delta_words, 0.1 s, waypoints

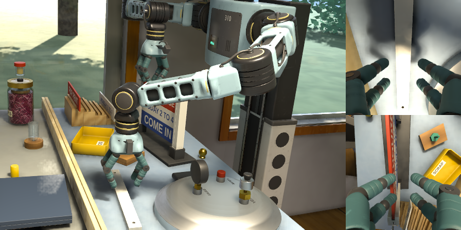R -45 318 1394, -1 100 -2, -85 -2 -53, 22, tips 19 -19 131, 19 19 131, -19 19 131, -19 -19 131. L -86 497 994, 0 100 0, 96 0 29, 43, tips 18 30 131, 19 -30 131, -19 -30 131, -19 30 131. Base. Camera 556, 2 30 95, 100 -8 0

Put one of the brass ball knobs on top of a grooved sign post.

R left 82 down 2 away 29 tipaway 0 open 1t500499500i500500500r500499500 L left 1 away 1 tipaway 0 open 1t500501500i500500500m500500500r500501500 B500500500
